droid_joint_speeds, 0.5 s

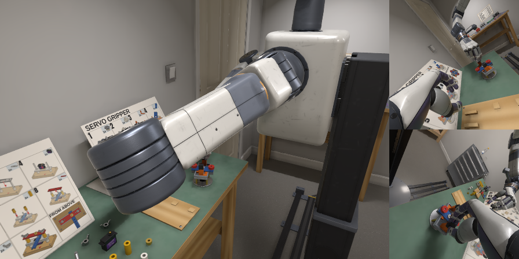R joints 77 40 -111 119 -101 32 137, 361 -22 101, 23 11 -97, -42 91 0, 5, tips 15 35 124, 23 56 125, 6 55 125, -10 43 56, -22 41 51. L joints 53 79 -82 113 143 -32 -88, 421 225 163, 13 -38 -92, -27 87 -40, 30, tips 15 -24 125, 23 -69 126, 7 -69 125, -10 -41 66, -21 -39 60. Torso joints 826. Base. Camera -71 757 596, 48 -78 -39, -86 -52 -1

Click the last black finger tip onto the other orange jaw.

[-0.04, -0.01, -0.01, -0.04, -0.01, -0.02, -0.03, 1.00, 0.000, 0.000, 0.000, 0.000, 0.000, 0.000, 0.000, 0.000, 0.000, 0.000, 0.000, 0.000, 0.000, 0.000, 0.000, 0.00, -0.01, 0.00, -0.01, 0.00, -0.01, 0.00, 0.69, 0.000, 0.000, 0.000, 0.000, 0.000, 0.000, 0.000, 0.000, 0.000, 0.000, 0.000, 0.000, 0.000, 0.000, 0.000, -0.001, 0.000, 0.000, 0.000]
